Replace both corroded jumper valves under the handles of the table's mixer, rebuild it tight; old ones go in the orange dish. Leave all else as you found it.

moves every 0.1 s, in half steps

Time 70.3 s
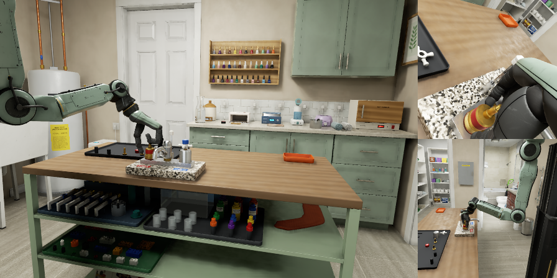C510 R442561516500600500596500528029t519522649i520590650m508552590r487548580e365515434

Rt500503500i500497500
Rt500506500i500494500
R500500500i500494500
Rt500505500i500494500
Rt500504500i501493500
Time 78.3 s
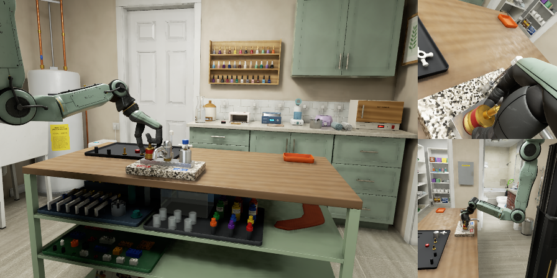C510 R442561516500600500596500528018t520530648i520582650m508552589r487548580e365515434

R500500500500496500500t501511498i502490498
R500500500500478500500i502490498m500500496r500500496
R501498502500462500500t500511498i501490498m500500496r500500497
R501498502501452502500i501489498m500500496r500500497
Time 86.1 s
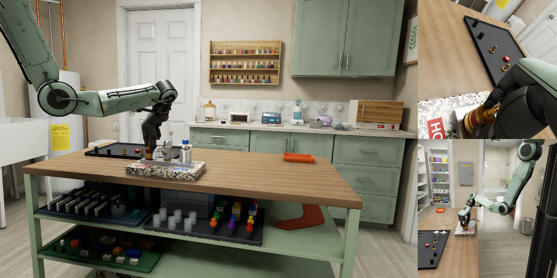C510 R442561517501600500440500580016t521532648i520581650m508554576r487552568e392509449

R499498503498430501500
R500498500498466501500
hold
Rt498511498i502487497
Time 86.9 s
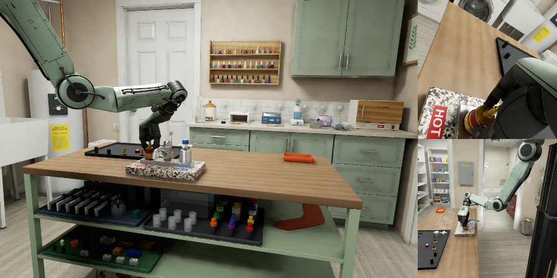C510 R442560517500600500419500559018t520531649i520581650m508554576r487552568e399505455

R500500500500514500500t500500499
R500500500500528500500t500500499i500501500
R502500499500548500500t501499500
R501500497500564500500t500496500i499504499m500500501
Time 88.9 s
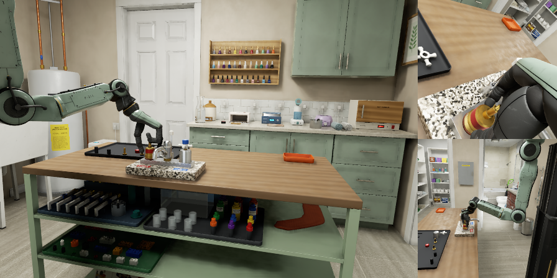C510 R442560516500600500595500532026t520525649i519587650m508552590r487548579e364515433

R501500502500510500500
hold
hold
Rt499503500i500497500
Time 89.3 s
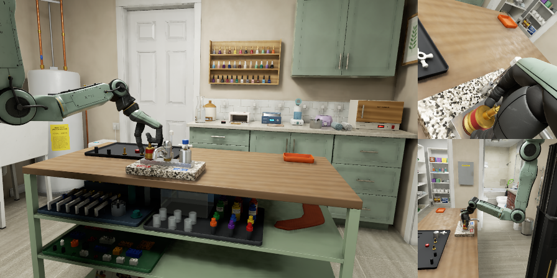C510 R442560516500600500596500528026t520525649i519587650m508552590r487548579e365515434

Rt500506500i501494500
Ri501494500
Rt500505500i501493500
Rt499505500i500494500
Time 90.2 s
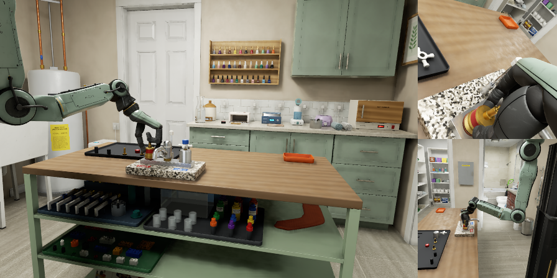C510 R442560517500600500595500531014t520532648i520579650m508552586r487548576e365515434

R499500498500462500500i502484495m500500496r500500497
R500498500500450500500m500500496r500500497
R500498500500444500500m500500496r500500497
R500498500500442500500m500500496r500501497
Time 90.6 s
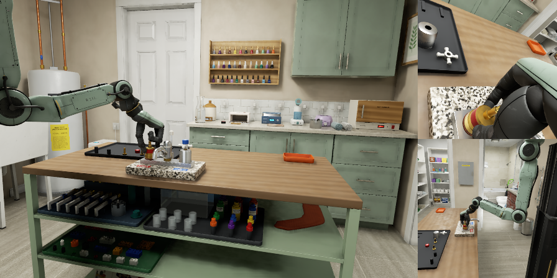C510 R442561517500600500577500564014t520532648i520579650m508553581r487548572e364515432

R500498500500444500500m500500496r500501497
R500498500500442500500
R500498500501442502500m500501497r500501497
R500498500501442502500
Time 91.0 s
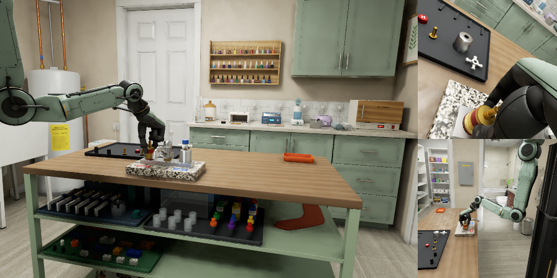C510 R442561517500600500542500591015t520532648i520579650m508553577r487550569e367515434

R500498500500438500500
R500498500500436500500m500501499r500502499
R500498500500430500500
R500498500500424500500
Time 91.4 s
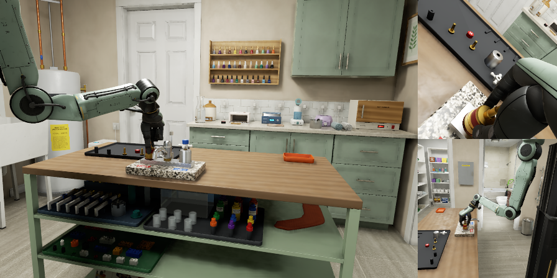C510 R442560517500600500500500600015t520532648i520579650m508554576r487551567e376514439

R500500500500418500500
R501500502498414501500
R501498502498410501500
R500498500498410501500
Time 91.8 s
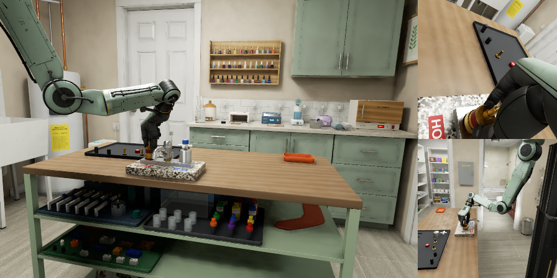C510 R442560517500600500433500574015t520532648i520579650m508554575r487552567e393509449

R500498500498434501500
R500498500498470501500
hold
hold
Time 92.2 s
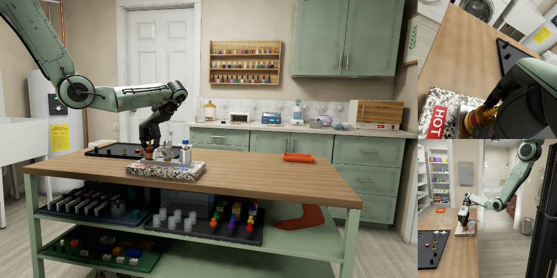C510 R442560517500600500418500557015t521532648i520579650m508554575r487552567e399505455

R500500500500502500500t500510498i502489498
R500500500500504500500t500503499i500497499
R502498499500510500500t500499500i500501500
R502500499500520500500
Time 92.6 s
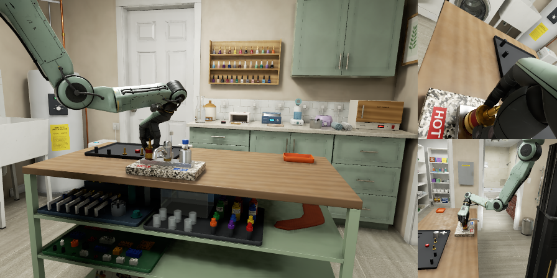C510 R442560517499600500422500562018t520531648i520581650m508554575r487552567e399505454

R500500500500538500500t501499500
R500500500499556498500i500500499
R501500497499572498500t501497500i500502500
R501500497500580500500t500494500i499505500m500499505r500498504
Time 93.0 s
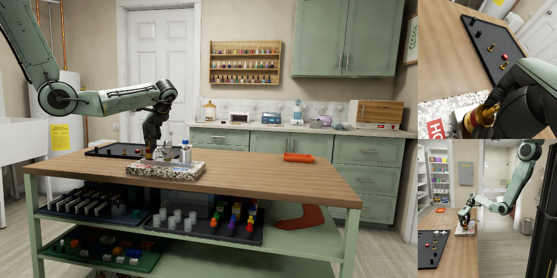C510 R442560517500600499457501590021t521529648i520583650m508554576r487552567e390510447

R499500498502582499500i499506500m500499507r500497507
R499500498502580499500t499497500i499503500m500500507r500497508
R497500499500574500500m500500507r500499507
R497500499500570500500m500499506r500500505
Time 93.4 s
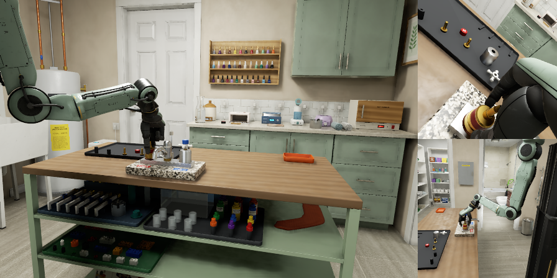C510 R442560517499600499514501599027t520525648i519588650m508553585r487548577e375514439

R499502498501566497500
R499502498501562497500m499500502r500500502
R497500499499558498500m499500502
R498500501499556498500
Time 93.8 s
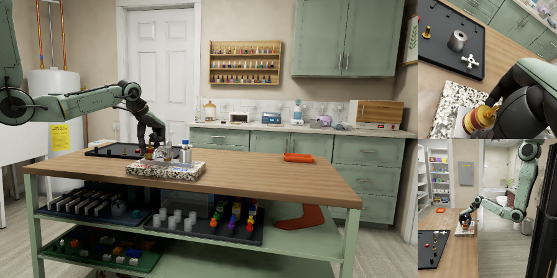C510 R442560516499600500558501582026t520525648i519588650m508552589r487548579e366515433

R500502500500556500500
R500500500500556500500m500500501
R497500499499556498500
R497500499499556498500
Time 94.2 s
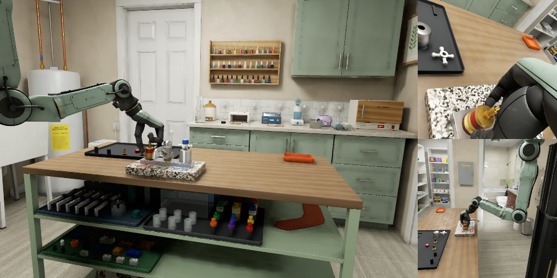C510 R442560516500600500586500551026t520525648i519588650m508552589r487548580e364515432

R498502501500556500500
R498500501500542500500
hold
R500500500500504500500
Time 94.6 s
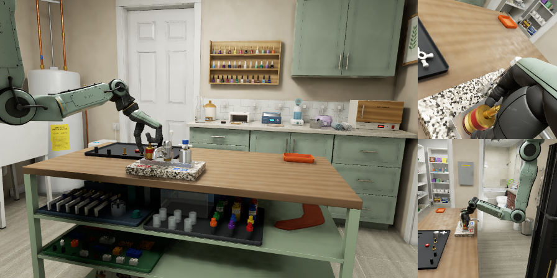C510 R442560516500600500596500528026t520525648i519588650m508552589r487548580e365515434

hold
Ri500499500
Rt500503500i501496500
R501500502t500505500i501494500
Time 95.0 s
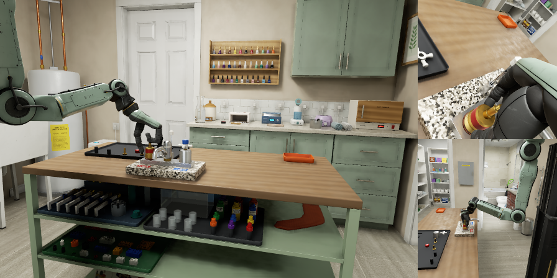C510 R442560516500600500596500528025t520525648i520587650m508552589r487548580e365515434

hold
Rt499504500i500495500
Rt499503500i500495500
Rt500503500i500495500
Rt500504500i500499500
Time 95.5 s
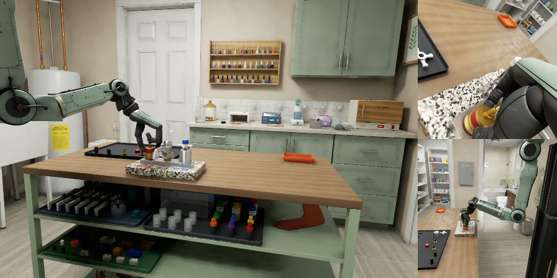C510 R442560517500600500596500528016t519531649i520581651m508552590r487548580e365515434

Ri501494498m500500499
Rt501509498i502489497m500500497r500500497
Rt501514496i502483495m500500496r500500496
R500500500500488500500i502484496m500500496
R500500500500468500500t501514497i502484496m500500496r500500497
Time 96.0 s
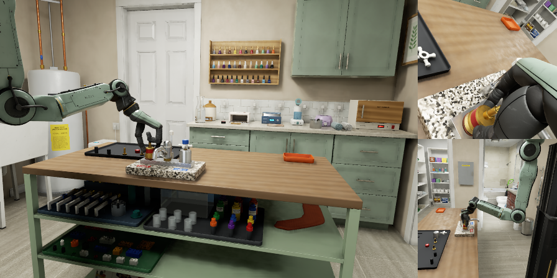C510 R442560517500600500594500535014t520532648i520579650m508552585r487548576e365515433

R500500500500454500500m500500496r500500497
R500498500500448500500m500500496r500500497
R500500500500444500500m500500496r500501497
R500500500500444500500m500500496r500501497
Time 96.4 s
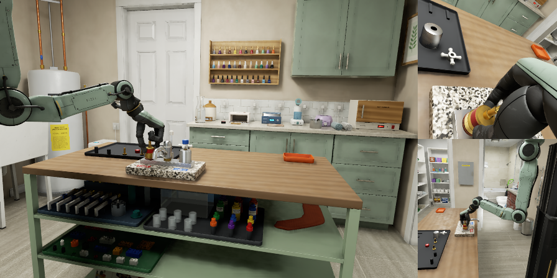C510 R442560517500600499573500569014t520532649i520579650m508552580r487549572e364515432

R500498500500444500500
R500500500500444500500m500501497r500501497
R500500500501442502500
R500500500501438502500
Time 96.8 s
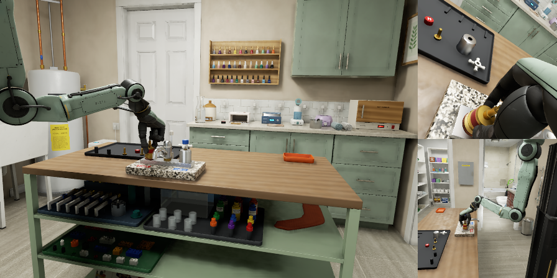C510 R442560517500600500537500593015t520532649i520579650m508553577r487550569e368515434

R500500500500436500500m500501499r500502498
R500500500500434500500
R500500500500428500500
R500500500500422500500
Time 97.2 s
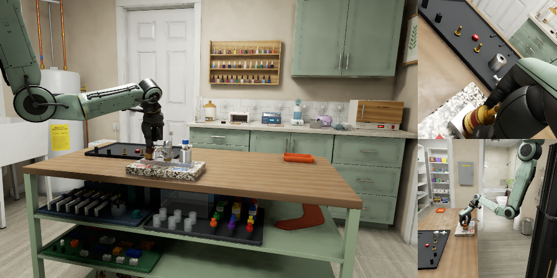C510 R442560517500600500485500599015t520532649i520579650m508554576r487552567e378513440

R500500500498416501500
R500500500498412501500
R500500500500410500500
R500500500500418500500
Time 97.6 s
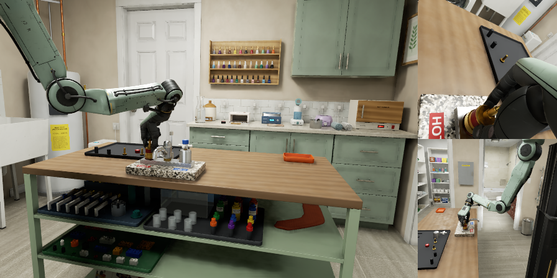C510 R442560517500600501427500569015t520532649i520579650m508554576r487552567e394508451

R500500500498450501500
hold
hold
R500500500t500513497
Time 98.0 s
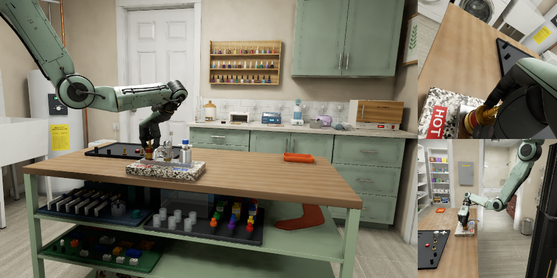C510 R442560517500600500418500558015t520532649i520579650m508554576r487552567e399505455

R500500500500502500500t500506498i501492498
R500500500500504500500t501500500i500501500
R502500499500510500500t500499500
R502500499500520500500i500501500
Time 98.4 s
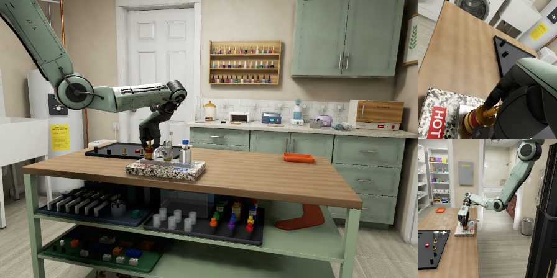C510 R442560517500600500422500562018t520531649i520581650m508554576r487552567e399505454

R500500500500538500500t500499500
R500500500500556500500t500498500i500501500
R501500497500570500500t500495500i499505500m500500501r500499501
R501500497500580500500t500495500i499507499m500499506r500498506
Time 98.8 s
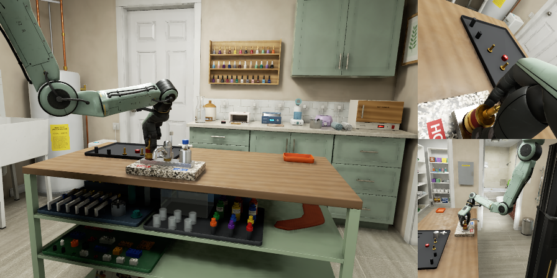C510 R442560517499600499457500590023t520528649i520585650m508554576r487552568e390510447

R499500498500582500500m500498509
R499500498501580497500i500502500m500498509r500499506
R499500498501576497500i500499500m500500507r500499506
R497500499499572498500m500500503r500499506
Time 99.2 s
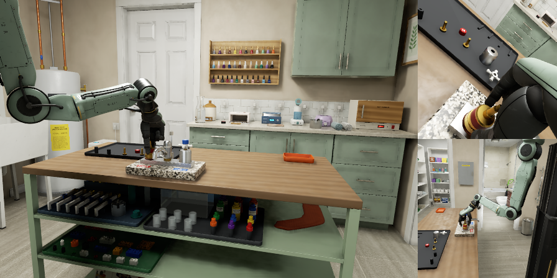C510 R442560517499600500509500600026t519525649i519588650m508552586r487550575e375514438

R500500500499566498500m500500503r500499505
R500500500502562499500m500500502
R497500499502558499500
R497502499499556498500
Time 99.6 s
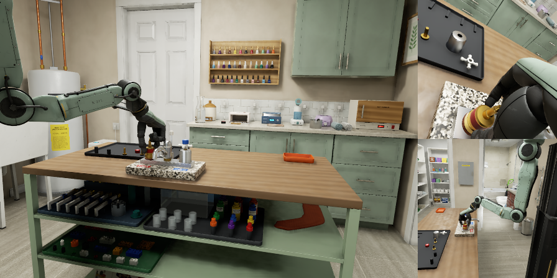C510 R442560516499600500558500581026t519525649i519588650m508552589r487549580e366515433

R498502501499556498500
R498500501499556498500
R499500498500556500500
R500500500500556500500
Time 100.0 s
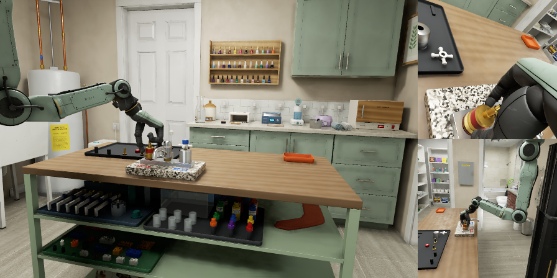C510 R442560516500600500587500550026t519525649i519588650m508552589r487549580e364515431

R498502501500556500500
R498500501500540500500
hold
R500500500498504501500
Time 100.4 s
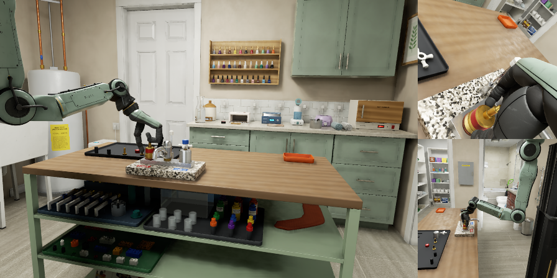C510 R442560516500600500596500528026t519525649i519588650m508552589r487549580e365515434

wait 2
Ri500500501
Rt500504500i500497500
Rt500505500i500495500
Ri501494500
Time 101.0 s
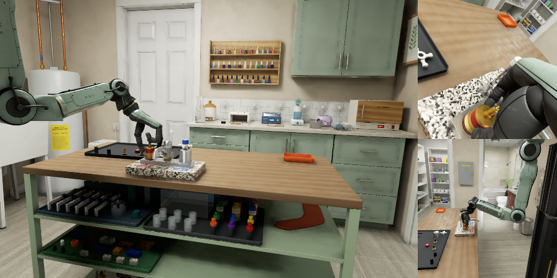C510 R442560516500600500596500528022t520528649i520586650m508552589r487549580e365515434

Rt500504500i501495500
Rt500504500i501495500
Ri500494500
Ri500496499
Rt500508498i501491498m500500497r500500497
Rt501514496i502486496m500500496r500500496
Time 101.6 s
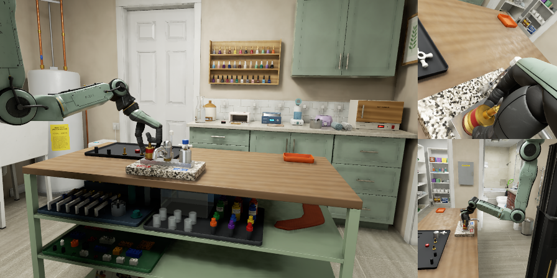C510 R442560516500600500596500528016t520531649i520581650m508552589r487549579e365515434

R500500500500498500500t501514496i502485496
R500500500500486500500t501516496i502484496m500500496r500500497
R501498502500468500500m500500496r500500497
R501498502500454500500m500500496r500500497
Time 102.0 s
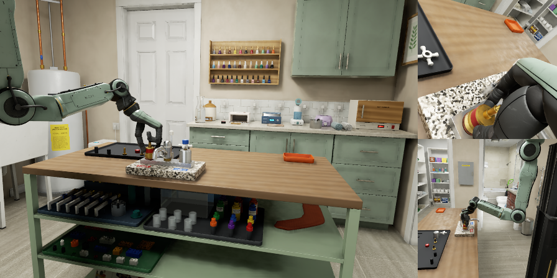C510 R442560516500600499592501539015t520532648i520580650m508552583r487549574e364515433

R500498500502446499500m500500496r500500497
R500498500502444499500m500500496r500501497
R500498500500444500500
R501498502500442500500m500501497r500501497
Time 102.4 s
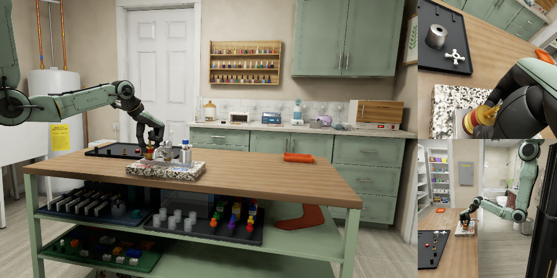C510 R442560516500600500569500573015t519532648i520580650m508552578r487550571e364515432

R501500502500442500500
R501498502500442500500
R500498500501440502500m500501499r500501498
R501498502501436502500
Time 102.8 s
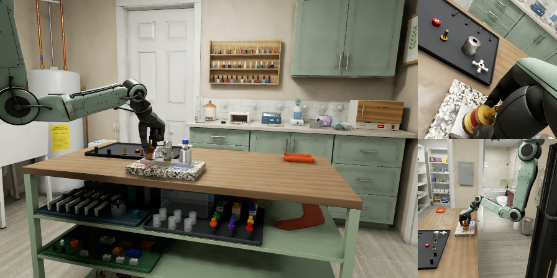C510 R442560517500600500530500595015t519532648i520580650m508554576r487550568e370515435

R501500502500432500500
R500500500500426500500
R498498501500420500500
R499500503498416501500
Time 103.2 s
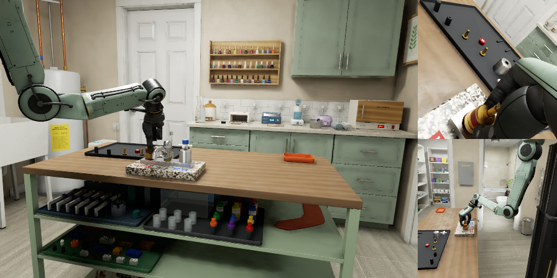C510 R442560517500600500475500597016t519532648i520580650m508554576r487551567e382512443

R501500502498412501500
R498500501498410501500
R498500501498420501500
R498498501498454501500
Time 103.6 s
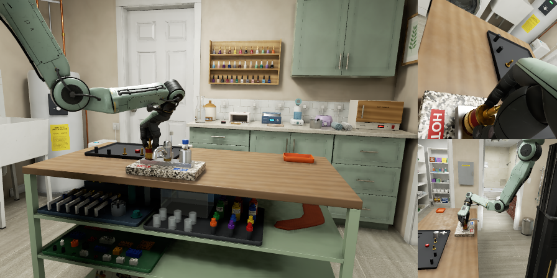C510 R442560517500600500422500562016t520532648i520580650m508554576r487551567e398505454

hold
hold
hold
R500500500
